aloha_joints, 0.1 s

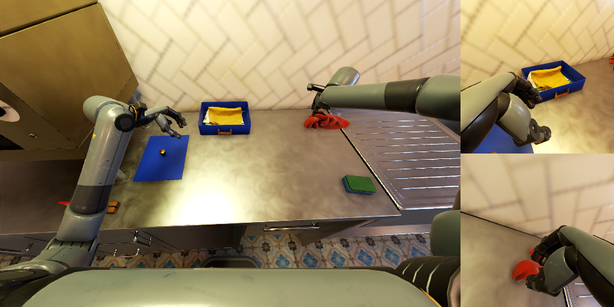R joints 95 65 -119 77 74 -36 72, 738 -402 1025, 3 -1 -100, 92 -40 3, 27, tips 17 25 124, 25 68 125, 6 69 125, -13 41 66. L joints 12 34 0 126 53 -81 41, 549 186 1078, -2 -57 -82, -100 4 0, 45, tips 17 -16 124, 26 -77 125, 6 -77 125, -13 -40 67. Torso joints 718. Base. Head 0 52. Camera 125 -1 1466, 62 0 -78, 0 -100 0
[0.218, 0.585, -0.003, 2.191, 0.930, -1.414, 0.715, 0.46, 0.017, -0.016, 0.124, 0.026, -0.077, 0.125, 0.006, -0.077, 0.125, -0.013, -0.040, 0.067, 1.651, 1.142, -2.083, 1.350, 1.283, -0.630, 1.261, 0.28, 0.017, 0.025, 0.124, 0.025, 0.068, 0.125, 0.006, 0.069, 0.125, -0.013, 0.041, 0.066, 0.718, 0.000, 0.000, 0.000, -0.001, 0.899]

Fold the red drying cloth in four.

[0.218, 0.586, -0.004, 2.191, 0.929, -1.415, 0.715, 0.46, 0.017, -0.016, 0.124, 0.026, -0.077, 0.125, 0.006, -0.077, 0.125, -0.013, -0.041, 0.067, 1.645, 1.087, -2.108, 1.305, 1.262, -0.681, 1.451, 0.27, 0.017, 0.026, 0.124, 0.026, 0.068, 0.125, 0.006, 0.068, 0.125, -0.013, 0.040, 0.066, 0.718, 0.000, 0.000, 0.000, -0.001, 0.899]
